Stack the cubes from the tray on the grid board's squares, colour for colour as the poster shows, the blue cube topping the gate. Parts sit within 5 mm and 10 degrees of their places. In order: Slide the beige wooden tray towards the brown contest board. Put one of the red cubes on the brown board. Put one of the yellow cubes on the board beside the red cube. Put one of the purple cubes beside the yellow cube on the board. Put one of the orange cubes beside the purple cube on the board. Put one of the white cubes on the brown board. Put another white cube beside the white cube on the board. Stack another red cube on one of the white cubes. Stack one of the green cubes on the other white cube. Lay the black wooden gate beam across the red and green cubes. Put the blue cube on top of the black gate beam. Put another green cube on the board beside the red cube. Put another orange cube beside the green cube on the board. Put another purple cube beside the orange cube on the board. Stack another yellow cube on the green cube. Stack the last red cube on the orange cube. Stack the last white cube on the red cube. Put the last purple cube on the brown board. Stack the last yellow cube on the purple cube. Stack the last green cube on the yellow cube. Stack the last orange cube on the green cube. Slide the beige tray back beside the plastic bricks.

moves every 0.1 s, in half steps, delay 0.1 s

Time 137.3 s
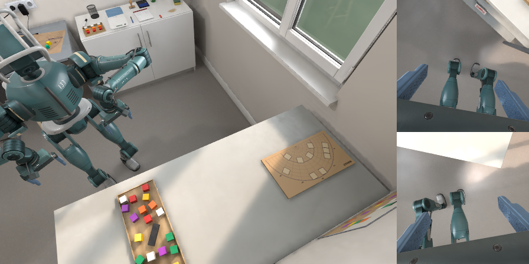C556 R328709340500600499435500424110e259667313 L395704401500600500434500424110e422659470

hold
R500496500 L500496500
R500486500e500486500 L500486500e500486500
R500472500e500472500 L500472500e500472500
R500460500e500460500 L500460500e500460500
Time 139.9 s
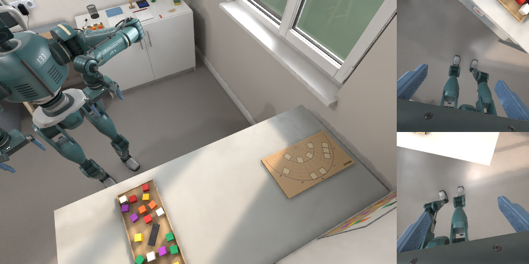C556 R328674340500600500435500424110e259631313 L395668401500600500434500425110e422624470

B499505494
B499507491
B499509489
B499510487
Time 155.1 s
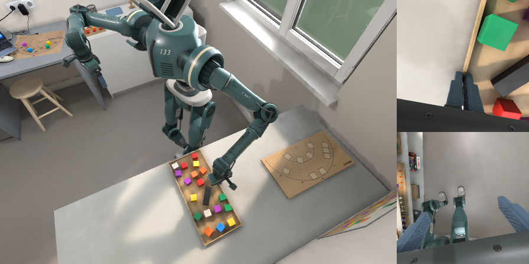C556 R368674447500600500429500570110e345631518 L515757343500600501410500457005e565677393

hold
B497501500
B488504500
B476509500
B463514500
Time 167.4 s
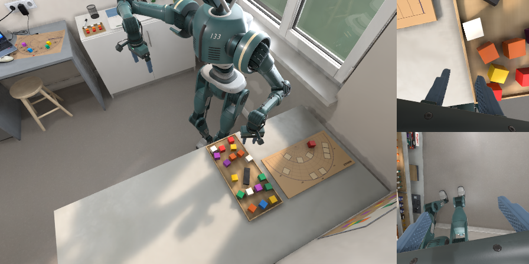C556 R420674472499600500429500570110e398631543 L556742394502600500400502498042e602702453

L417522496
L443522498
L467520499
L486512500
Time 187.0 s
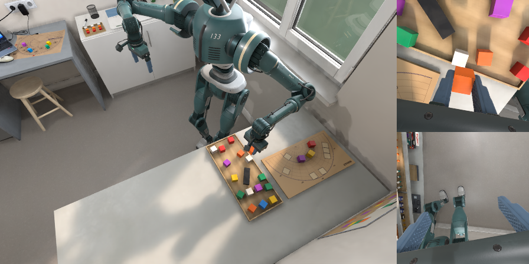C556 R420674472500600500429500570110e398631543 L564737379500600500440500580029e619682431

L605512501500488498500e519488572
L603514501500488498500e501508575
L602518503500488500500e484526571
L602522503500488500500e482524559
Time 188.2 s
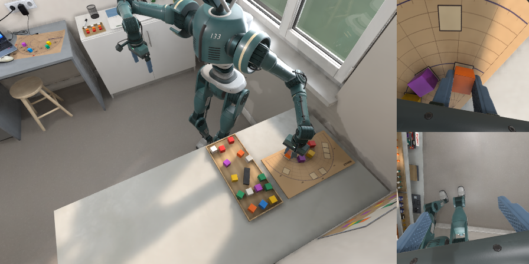C556 R420674472500600500429500570110e398631543 L612752380500600500426500568029e615687455

hold
L500504500
L500502500
hold
L500502500500500500513
hold
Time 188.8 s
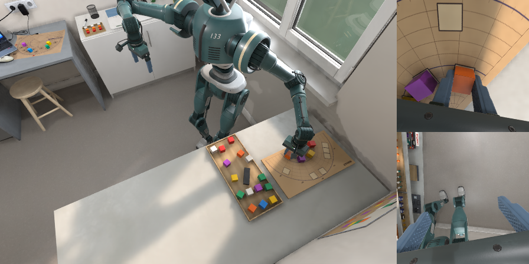C556 R420674472500600500429500570110e398631543 L612754380500600500426500568029e615688454

hold
hold
hold
hold
L500482500
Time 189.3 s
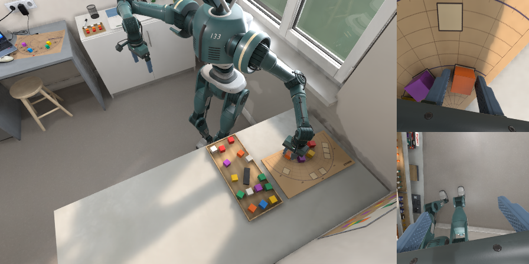C556 R420674472500600500429500570110e398631543 L612754380500600500426500568042e615688454

L498462500
L488440502
L472430502500502500500
L440444505500506500500
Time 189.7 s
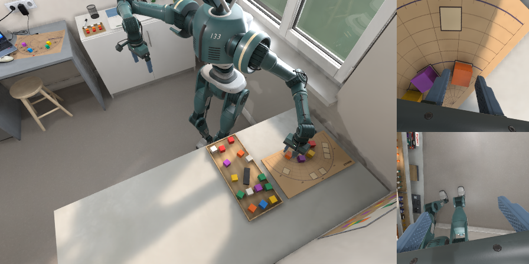C556 R420674472499600500429500570110e398631543 L610745380500600500426501568042e617685455

L414468509500508500500
L400484509500508500500
L396492509502510500500
L397496511502510500500
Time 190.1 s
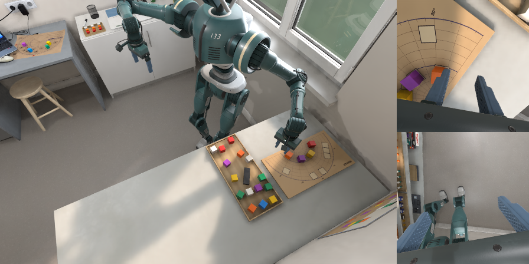C556 R420674472499600500429500570110e398631543 L592738382501600499430501572042e616687453

L397498511500510502500
L397502511500510502500
L397504511500510502500
L397504511500510500500
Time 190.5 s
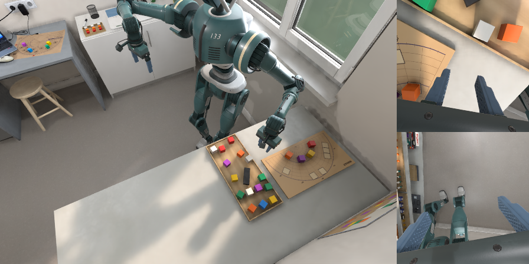C556 R420674472499600500429500570110e398631543 L570738384501600500436501577042e612693444

L396504509500510500500
L396506509500510502500e472518431
L397508511500510502500e469514426
L399508513500508502500e462510421
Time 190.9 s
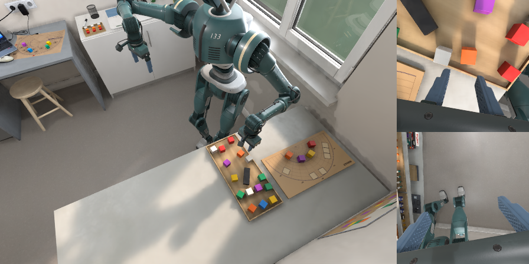C556 R420674472499600500429500570110e398631543 L548740386501600499442501581042e605697430

L399510511502508502500e447520429
L400512511502510502500
L399514511500510502500
L408518510500508500500
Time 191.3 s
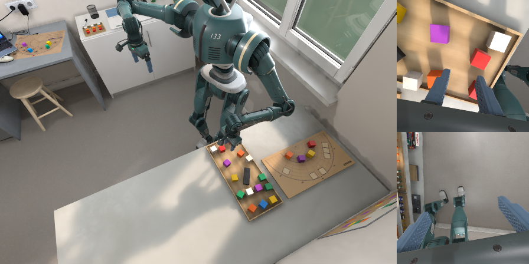C556 R420674472499600500429500570110e398631543 L529742388501600500446501584042e595701420

L422520507500508500500
L448522506
L472520502
L490512501
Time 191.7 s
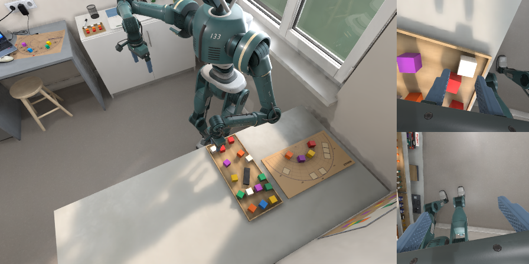C556 R420674472499600500429500570110e398631543 L512747390502600500451501587042e580707416

L496504501500502502500
hold
hold
L502508500500498500500
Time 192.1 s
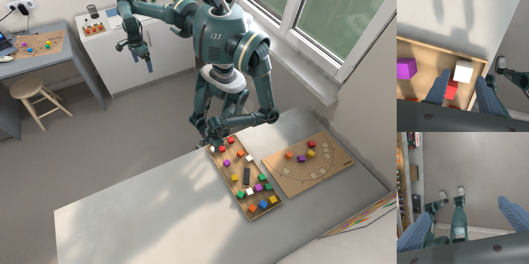C556 R420674472499600500429500570110e398631543 L511748390501600500451500587042e580708416

L502518500500496500500
L500530500
L500534500
L500526500
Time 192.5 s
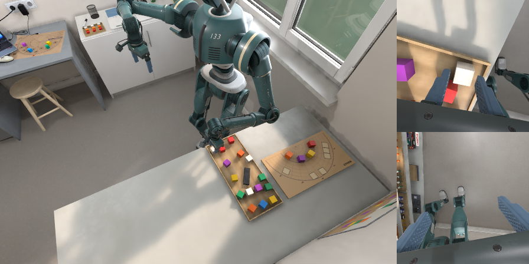C556 R420674472499600500429500570110e398631543 L511752390501600500450500586042e580708417

L500516500
L500508500
hold
hold
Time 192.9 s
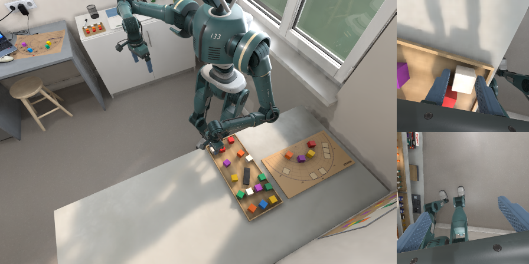C556 R420674472499600500429500570110e398631543 L511755390501600500450500586042e580708418

L500500500500500500479
hold
hold
hold
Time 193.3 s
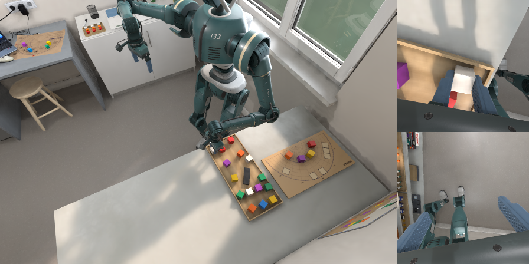C556 R420674472499600500429500570110e398631543 L511755390501600500450500586029e580708418

hold
hold
L500478500
L502456500
L512432496500496500500
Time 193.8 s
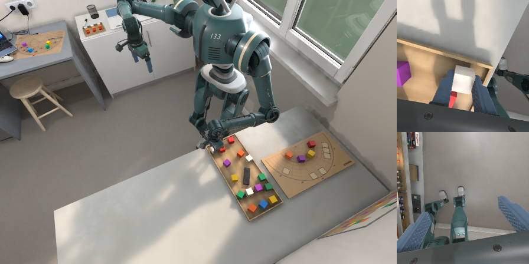C556 R420674472500600500429500570110e398631543 L511752390501600500450501586029e580708417

L529424492500490500500e528474468
L563440487500480500500e570444457
L592468480500472500500e604422468
L606486476502468500500e607424500
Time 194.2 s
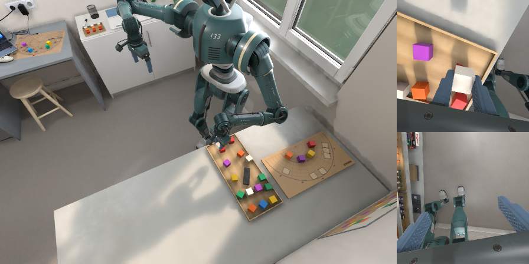C556 R420674472500600500429500570110e398631543 L524738387500600499439501579029e594697410

L610492476502468500500e593438531
L608496476500468498500e580452551
L608500476500468498500e566464563
L609502474500468498500e553474569
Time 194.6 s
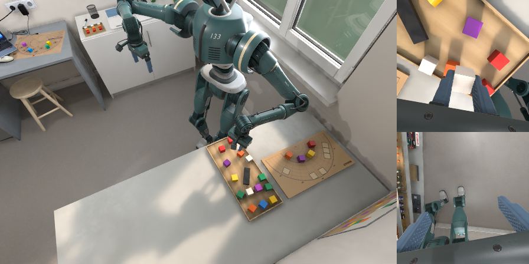C556 R420674472500600500429500570110e398631543 L544737383500600500424501565029e608688416

L610504476500466498500
L609504474500466498500
L609506474500468498500e512502569
L610508476500468498500
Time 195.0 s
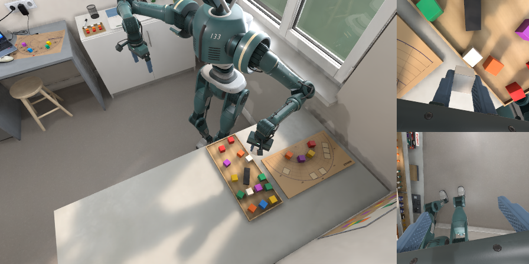C556 R420674472500600500429500570110e398631543 L567737377500600500410500544029e617683431

L608508476500468498500
L608508476500468498500
L608508476498466500500
L608508476498466500500
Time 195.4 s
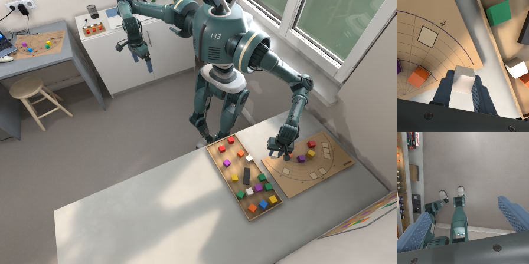C556 R420674472500600500429500570110e398631543 L590739372500600500402500522029e619683441

L608510476500468498500
L607512474500468498500
L607512474500468498500
L608512476500468498500
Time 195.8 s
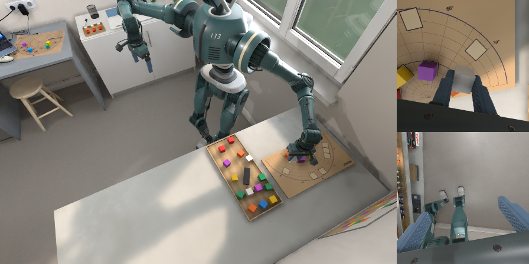C556 R420674472500600500429500570110e398631543 L616741366500600500400500494029e619683442

L606514476500468498500
L605518474500468500500
L601520475500470500500
L590522477500472498500
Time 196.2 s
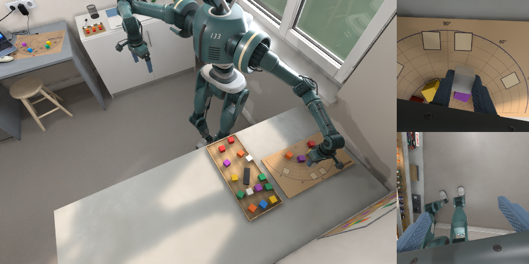C556 R420674472500600500429500570110e398631543 L639745361498600500404499471029e619681433

L576526481499476496500
L556530486500484498500
L537532490500490498500
L517528493500494498500
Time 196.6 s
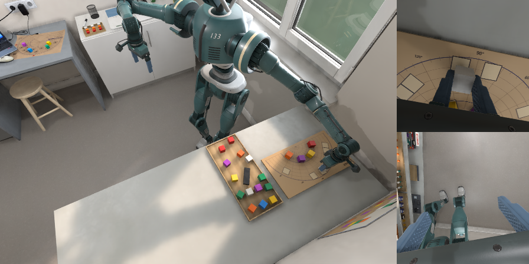C556 R420674472500600500429500570110e398631543 L651751358499600500409499458029e617680423

L504522497
L500512498
hold
L500502500
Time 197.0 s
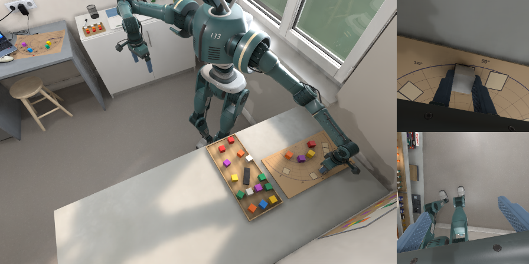C556 R420674472500600500429500570110e398631543 L652754358499600500410499457029e616681421

hold
L500502500500500500513
hold
hold
hold
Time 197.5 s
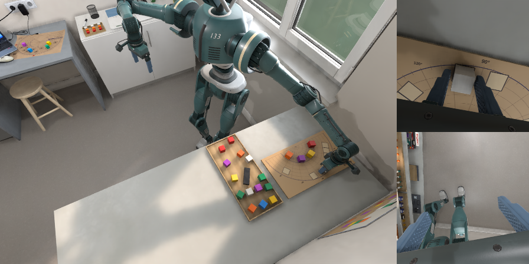C556 R420674472499600500429500570110e398631543 L652754358499600500410499457042e616681422

hold
hold
L500482500
L496460501
L482440503
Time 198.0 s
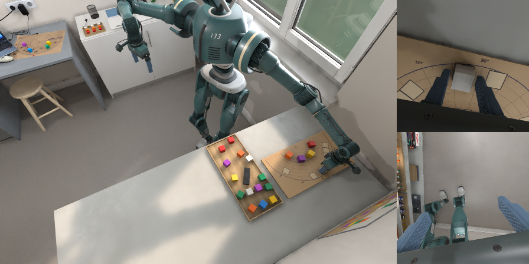C556 R420674472499600500429500570110e398631543 L652750358500600500410499457042e617680423

L463430508
L435444512500498500500
L410466517500496500500
L396484519500496502500e499518545
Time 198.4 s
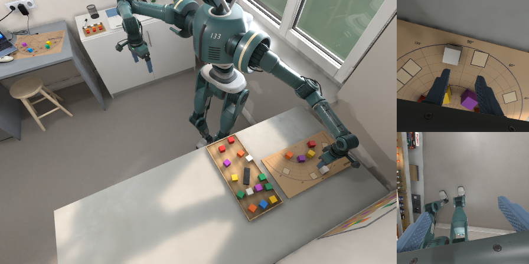C556 R420674472499600500429500570110e398631543 L639738360501600499410500456042e620681434

L394494520500496502500
L392502520
L391506518500496502500
L391508518
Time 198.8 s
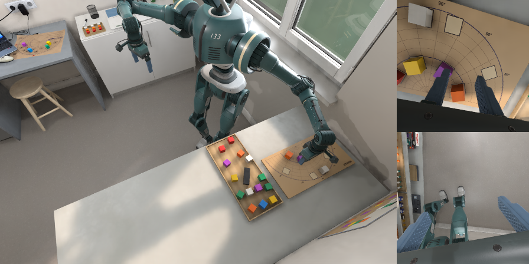C556 R420674472499600500429500570110e398631543 L619738364501600499411500454042e619684439

L392510520502496502500
L394510520
L393512518500496502500
L393512518
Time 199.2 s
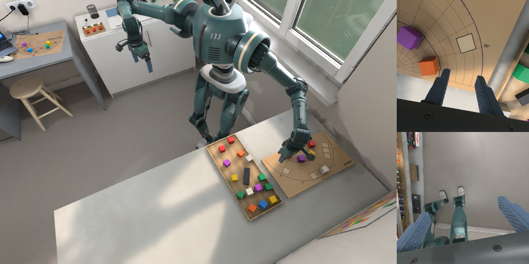C556 R420674472499600500429500570110e398631543 L594740369501600500413501451042e613691441

L394514520500496500500e478524489
L396514519
L397514517500498502500
L405516516500498502500
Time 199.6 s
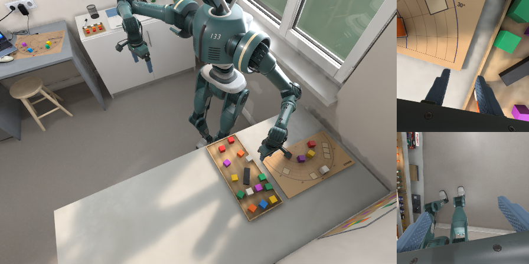C556 R420674472499600500429500570110e398631543 L572743373501600500414501449042e608697438

L419518514500496502500
L443518510
L467516507
L486510504
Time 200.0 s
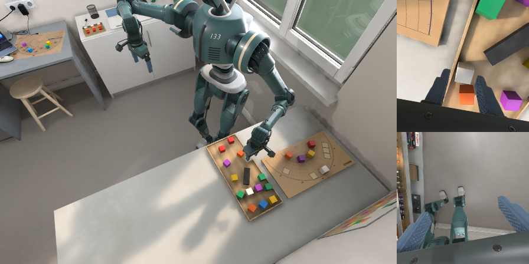C556 R420674472499600500429500570110e398631543 L559747375501600500415500448042e602701436

L496502501500500500500
hold
hold
L500510500
L500520502
